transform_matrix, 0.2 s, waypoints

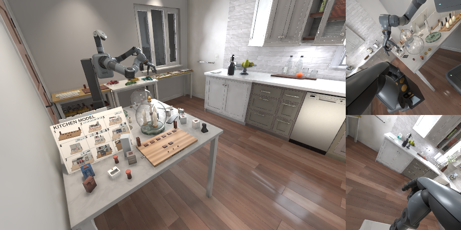R 559 -130 1201, 1 0 -100, 100 0 1, 65, tips 17 -5 124, 28 99 125, 6 53 102, -13 40 66. L 512 250 1244, 1 -1 -100, -10 99 -1, 45, tips 16 -15 124, 26 -76 125, 6 -76 125, -14 -43 57. Base. Camera 117 -1878 1524, 32 83 -45, 92 -39 -5
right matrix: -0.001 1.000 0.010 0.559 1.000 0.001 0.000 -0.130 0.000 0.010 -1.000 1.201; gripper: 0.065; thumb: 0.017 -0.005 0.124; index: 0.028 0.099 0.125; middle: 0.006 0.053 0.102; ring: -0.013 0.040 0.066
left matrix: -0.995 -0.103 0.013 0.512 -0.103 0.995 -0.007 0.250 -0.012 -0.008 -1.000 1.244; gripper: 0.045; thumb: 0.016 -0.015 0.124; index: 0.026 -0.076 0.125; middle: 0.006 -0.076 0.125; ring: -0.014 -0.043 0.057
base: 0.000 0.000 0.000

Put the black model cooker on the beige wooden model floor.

right gripper: 0.070; thumb: 0.016 -0.012 0.122; index: 0.029 0.105 0.124; middle: 0.006 0.044 0.076
left gripper: 0.030; thumb: 0.018 -0.036 0.120; index: 0.025 -0.065 0.123; middle: 0.006 -0.065 0.122; ring: -0.013 -0.043 0.057
